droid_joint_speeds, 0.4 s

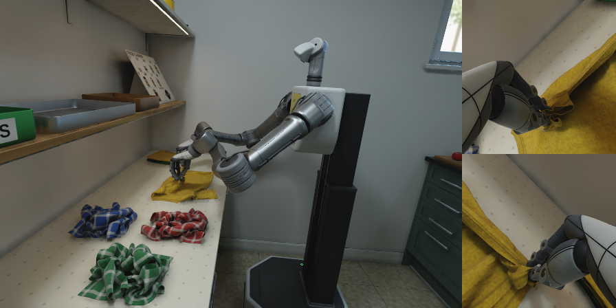R joints 31 35 -37 101 27 -68 32, 689 -202 850, 4 0 -100, 96 28 4, 0, tips 17 42 135, 26 54 136, 5 51 136, -11 52 131. L joints 45 40 -65 114 16 -75 70, 631 89 878, 10 0 -99, -98 19 -10, 0, tips 17 -42 135, 26 -55 136, 8 -55 136, -11 -52 132. Torso joints 751. Base. Camera 329 1206 1313, 6 -96 -26, -99 -8 7

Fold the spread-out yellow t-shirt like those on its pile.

[-0.07, -0.03, 0.00, 0.01, -0.09, 0.02, 0.07, 1.00, 0.000, 0.000, 0.000, 0.000, 0.000, 0.000, 0.000, 0.000, 0.000, 0.000, 0.000, 0.000, -0.09, -0.06, -0.04, -0.04, 0.01, 0.01, 0.01, 1.00, 0.000, 0.000, 0.000, 0.000, 0.000, 0.000, 0.000, 0.000, 0.000, 0.000, 0.000, 0.000, 0.000, 0.000, 0.000, 0.000]
